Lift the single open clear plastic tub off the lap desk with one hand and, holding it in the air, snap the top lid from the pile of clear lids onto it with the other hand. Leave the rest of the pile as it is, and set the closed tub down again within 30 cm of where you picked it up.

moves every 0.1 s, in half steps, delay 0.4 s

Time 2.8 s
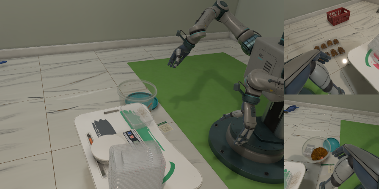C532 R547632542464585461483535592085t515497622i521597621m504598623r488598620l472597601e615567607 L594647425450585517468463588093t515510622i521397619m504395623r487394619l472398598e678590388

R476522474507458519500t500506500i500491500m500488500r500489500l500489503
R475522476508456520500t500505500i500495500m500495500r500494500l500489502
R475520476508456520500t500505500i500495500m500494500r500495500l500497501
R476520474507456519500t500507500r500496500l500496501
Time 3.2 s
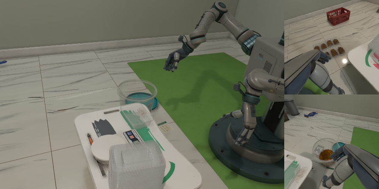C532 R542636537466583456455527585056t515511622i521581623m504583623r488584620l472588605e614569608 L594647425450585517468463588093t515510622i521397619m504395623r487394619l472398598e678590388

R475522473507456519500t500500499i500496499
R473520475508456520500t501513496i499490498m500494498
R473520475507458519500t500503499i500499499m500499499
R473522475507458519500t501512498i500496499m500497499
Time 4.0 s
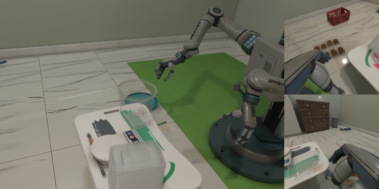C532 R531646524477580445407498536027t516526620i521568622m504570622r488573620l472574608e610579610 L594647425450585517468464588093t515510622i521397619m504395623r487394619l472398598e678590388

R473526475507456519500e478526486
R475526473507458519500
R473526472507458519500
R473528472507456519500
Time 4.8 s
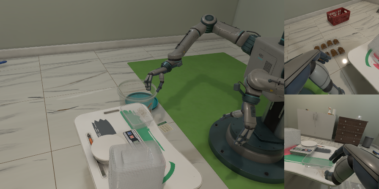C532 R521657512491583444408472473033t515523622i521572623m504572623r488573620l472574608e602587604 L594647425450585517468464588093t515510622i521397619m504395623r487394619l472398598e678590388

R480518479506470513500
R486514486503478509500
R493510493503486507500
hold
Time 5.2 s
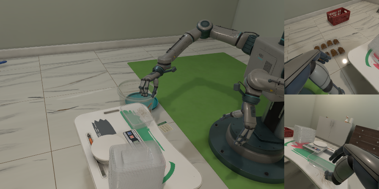C532 R516663507497585447426463444033t515523622i521572623m504572623r488573620l472574608e595594596 L594647425450585517468464588093t515510622i521397619m504395623r487394619l472398598e678590388

R498500499499498502500
hold
hold
R497506498
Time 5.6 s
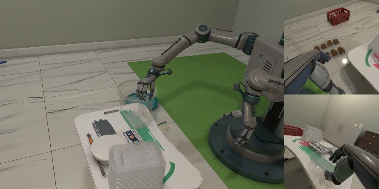C532 R514666504499586449437460433033t515523622i521572623m504572623r488573620l472574608e592599589 L594647425450585517468464588093t515510622i521397619m504395623r487394619l472398598e678590388

R491514496
R484526492
R482534488502502501500
R487540484
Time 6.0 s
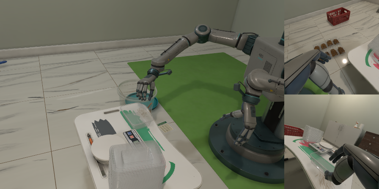C532 R513666504499586449438460433033t515523622i521572623m504572623r488573620l472574608e591600589 L594647425450585517468463588093t515510622i521397619m504395623r487394619l472398598e678590388

R490538483
R495534482
R498528484
R499518490
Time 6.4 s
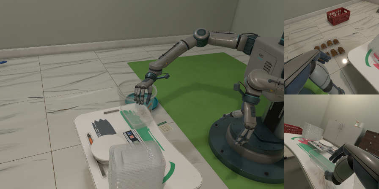C532 R510673501499586449437460433033t515523622i521572623m504572623r488573620l472574608e589605583 L594647425450585517468464588093t515510622i521397619m504395623r487394619l472398598e678590388

R500512493
hold
hold
R500500500
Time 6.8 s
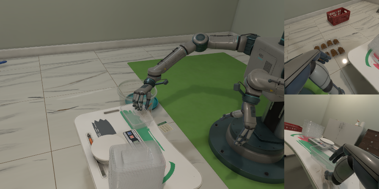C532 R509679498499586449437460433033t515523622i521572623m504572623r488573620l472574608e589610579 L594647425450585517468464588093t515510622i521397619m504395623r487394619l472398598e678590388

hold
Rt500506500i500494500m500495500r500495500l500496500
hold
Rt500506500i500493500m500495500r500494500l500496500
Rt500505500i500493499m500495500r500494500l500495500
Rt500504500i500494499m500495500r500494500l500494500
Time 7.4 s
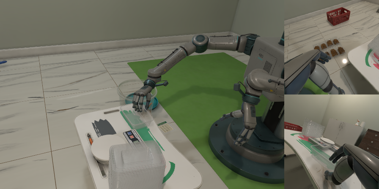C532 R509680498499586449437460433031t515524622i521571623m504571623r488572620l472573608e589611579 L594647425450585517468463588093t515510622i521397619m504395623r487394619l472398598e678590388

Rt500504500i500495499m500495500r500494500l500495500
Rt500505500m500495500r500494500l500495500
Rt500505500m500495500r500494500l500495500
Rt500504500m500495500r500494500l501495500
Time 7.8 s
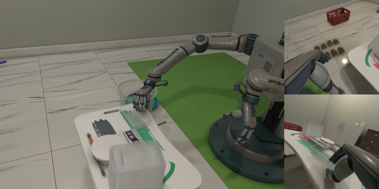C532 R509680498499586449437460433018t515531622i521563623m504565623r488565620l472568608e589611579 L594647425450585517468463588093t515510622i521397619m504395623r487394619l472398598e678590388

Rt500505500m500495500r500494500l501495500
Rt500505500i500505501m500495500l500494499
Rt500505500m500495500l500495499
Rt500501500i500503501m500499500r500501500l500499500
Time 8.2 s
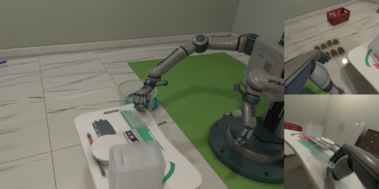C532 R509680498499586449437460433007t515536622i521559622m504558623r488557620l472561608e589611579 L594647425450585517468463588093t515510622i521397619m504395623r487394619l472398598e678590388

Rt501506497i500497499m500498499r500500499l500499500
Rt501511495i500493499m500497498
Rt501512494i500493498m500496498r500499500
Rt501510496m500496498
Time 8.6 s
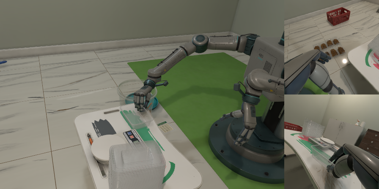C532 R509680498499586449437460433001t515541622i521563623m504553623r488552620l472555607e589611579 L594647425450585517468463588093t515510622i521397619m504395623r487394619l472398598e678590388

Rt500509496i500495499m501495498
hold
Rt500509496i500494499
Rt500510496
R500498500t500511495m500494497l500499500 L499498502t500494500i500505502m500506500r500506500l500504502
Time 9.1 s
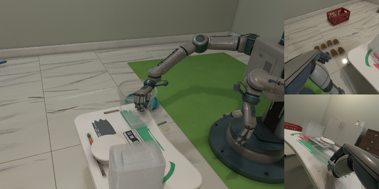C532 R509680498499586449437460433000t516545620i521560622m504552623r488552619l472554607e589611579 L594647425450585517468463588093t515510622i521397619m504395623r487394619l472398598e678590388

R500492500t500512495r500499500 L491492506497506501500t500488500i500511503m500512500r500512500l500508504e492488502
R502482501i500494499 L478484514493512503500t500488500i500511503m500512500r500511500e478478504
R503468499t500513495 L461472527489520505500t500489500i500510502m500512500r500511500l500505503e459460511
R506454499 L443460541486530507500t500488500i500510501m500512500r500511500l500506502e445442521
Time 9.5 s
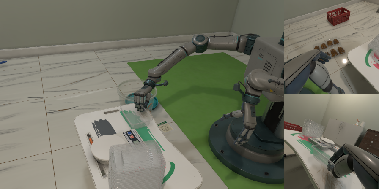C532 R509680498499586449437460433000t516544621i521559622m505552623r488552619l472554607e589611579 L594647425450585517468463588093t515510622i521397619m504395623r487395619l472399598e677589388

R512440501t500513494i499494498 L428450553482540509500t500490500i500512501m500512500r500511500l501507503
R519426501i499493498 L419444559478546512500t500492500i500514500m500512500r500511500l501507503
R531416497t501514493m500493497 L417440562478548512500t500495500i500512500m500511500r500511500l500506502
R542410495i500492498 L419438564478548512500t500495500i500505500m500505500r500505500l500510502
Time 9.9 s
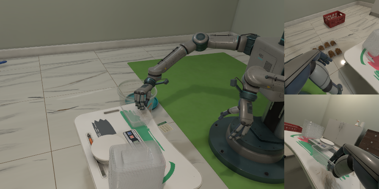C532 R510674498499586449437460433000t516544621i521559622m504552623r488551619l472553607e589606581 L588642430450585518480469593070t515495622i521410623m504410623r488409620l472407603e669580391

R552406494499502497500t500513494m501493497 L430442561477548513500t500495500i500503500m500504500r500506500l500511502
R557402495 L443444556477550513500t500493500i500502500
R558402493500500500500 L462448549477548513500t500500499i500504499m500503499
R560400492500500500500 L475452548477550513500t501487496i500511498m500506498
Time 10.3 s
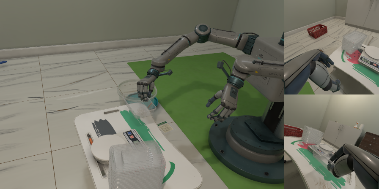C532 R515658497498586449437460433000t516545621i520559622m503552623r488551619l473553607e592592588 L570631443451585521514484598044t515485622i521426623m504425623r488423620l472416606e656567400

R560402492 L486456546477550513500t500497499i500501500m500501500
R558406493500502500500 L492458545478548512500t501485497i500505500m500503500
R552416494 L493458546478548512500t499504502i500494501m500497501
R544430496 L492458545478548512500t499504502
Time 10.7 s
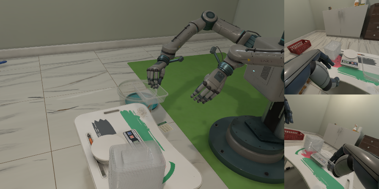C532 R528637496498586449436460435000t516545621i521559622m504552623r488551619l473553607e601573594 L560619456452584523549504587036t515480622i521429623m504428623r488428620l473425607e653562404

R531450494501500498500 L492458545477548513500t499507502
R519468496 L493460543478546512500
R508484498 L493464539481542511500
L494468537484538509500e497508493
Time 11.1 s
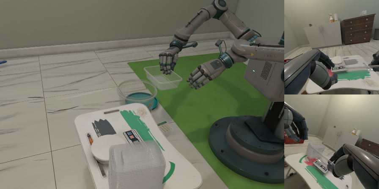C532 R540617495497586449435459436000t516545621i521559622m504552623r488551619l473553607e612559596 L558610467454585526576523561026t515472621i521431623m504430623r488428620l473426607e655561404

Rt501516492i500494498m500495497 L495480526488528507500
L496490517492518504500
L498496511i499502500m502498501
R502498497 Li499503500
